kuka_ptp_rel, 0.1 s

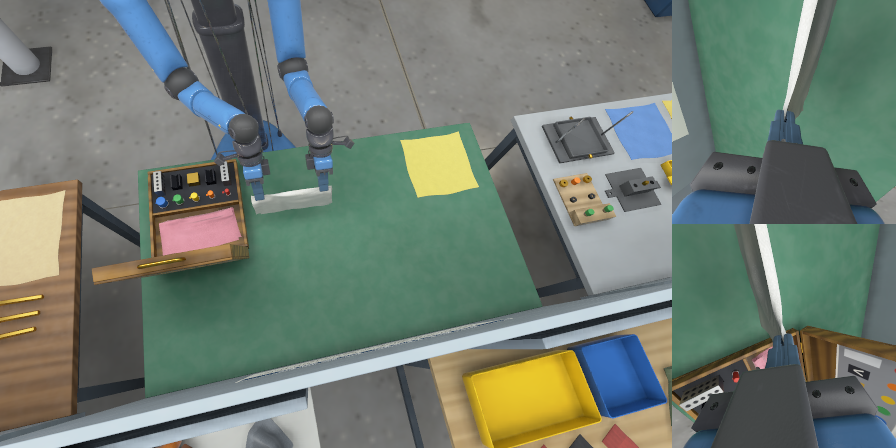R joints -35 22 91 -15 -90 -59, 574 55 176, 46 1 -89, 89 0 46, 3. L joints 6 10 109 3 -91 -95, 576 255 177, 46 0 -89, -89 0 -46, 3. Torso joints 801. Base. Camera 1043 130 1166, -32 13 -94, 19 98 7

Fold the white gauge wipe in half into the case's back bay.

R: PTP_REL {A1 0.23, A2 -0.21, A3 0.36, A4 0.18, A5 -0.03, A6 -0.18}
R: GRIP(5.0)
L: PTP_REL {A1 -0.34, A2 -0.02, A3 0.14, A4 -0.26, A5 -0.09, A6 0.24}
L: GRIP(5.3)
SET_base({forward 0.0, left 0.5, turn_left 0.02})
